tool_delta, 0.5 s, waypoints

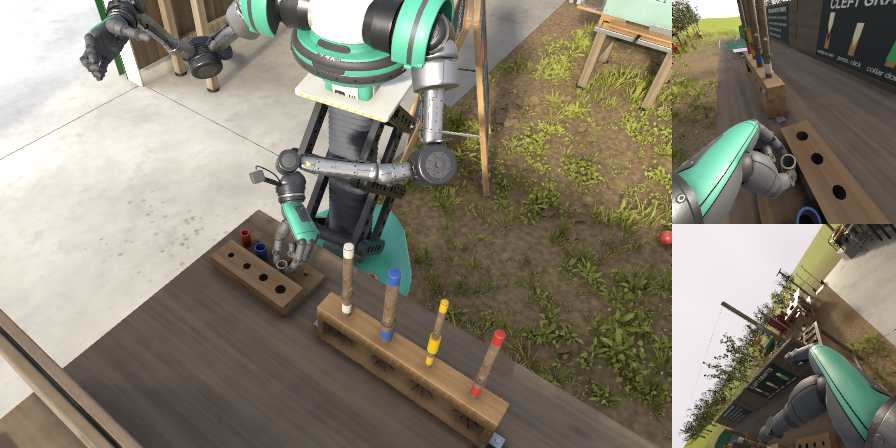R -426 528 973, 66 -4 -75, -74 10 -66, 96, tips 15 -12 123, 21 106 124, 4 106 125, -13 107 122, -28 104 102. L -112 904 731, -39 83 -40, -72 0 69, 9, tips 15 -30 124, 15 -64 125, 7 -44 73, -10 -40 65, -21 -39 59. Base. Camera 953, 0 73 69, 100 0 0

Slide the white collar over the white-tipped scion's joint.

L508500489500500500491t501486496i502512496m500500494r500500495l501499496 B500500500
